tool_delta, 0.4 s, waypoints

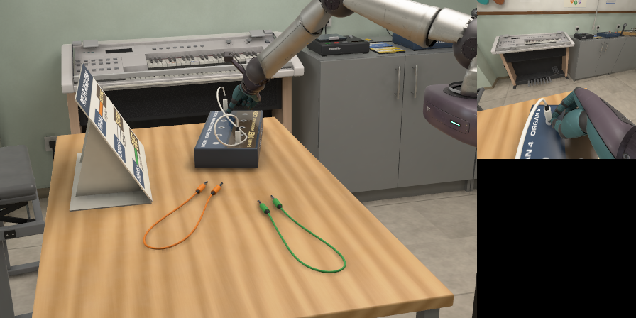R -40 538 1973, -56 79 23, 34 -2 94, 0, tips 14 43 123, 16 54 124, 6 43 71, -10 40 63, -21 40 57. Base. Camera 615, -1 34 94, 100 3 0

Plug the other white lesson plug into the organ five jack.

R497500502t502507498i501493498m500500498r500501498l500500499 B500500500
